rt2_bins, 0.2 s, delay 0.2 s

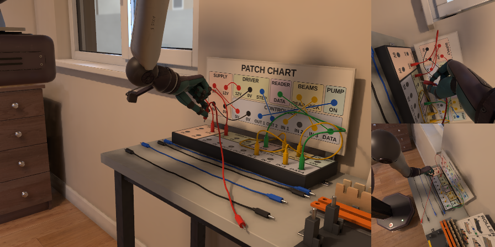R 578 -18 124, 55 -38 -74, 80 49 35, 1, tips 15 36 124, 16 59 126, 6 44 67, -10 41 59, -22 41 54. Base. Camera -98 -701 332, 64 73 -25, 75 -66 1

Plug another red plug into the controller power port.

0 134 130 119 104 142 124 255 129 130 127 128 126 127 128 128 127 128 128 127 128 129 127 128 128 128
